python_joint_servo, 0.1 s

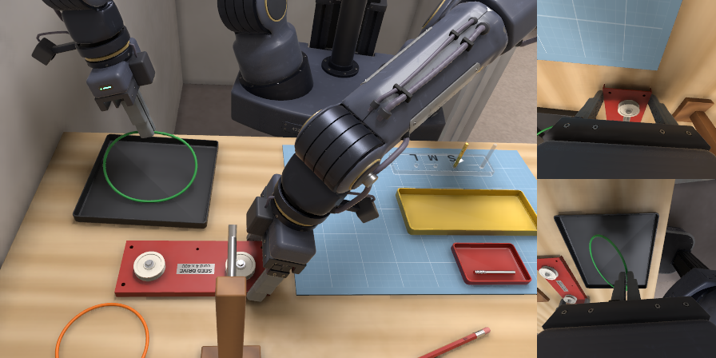R joints 25 12 10 103 -8 63 -114, 399 -306 83, 0 26 -97, -98 -20 -5, 3. L joints -19 60 15 66 -19 54 -42, 565 -98 18, 6 -32 -94, 98 20 0, 81. Torso joints 459. Camera 876 -66 509, -69 -6 -72, -16 99 7
right.servo_j([0.437, 0.215, 0.172, 1.806, -0.136, 1.105, -1.986])
right.gripper.move(0.003)
left.servo_j([-0.325, 1.039, 0.256, 1.155, -0.333, 0.938, -0.737])
left.gripper.move(0.081)
torso.move(0.459)

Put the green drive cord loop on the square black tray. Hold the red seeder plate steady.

right.servo_j([0.463, 0.236, 0.148, 1.881, -0.161, 1.038, -2.000])
right.gripper.move(0.000)
left.servo_j([-0.326, 1.039, 0.255, 1.154, -0.334, 0.940, -0.737])
left.gripper.move(0.071)
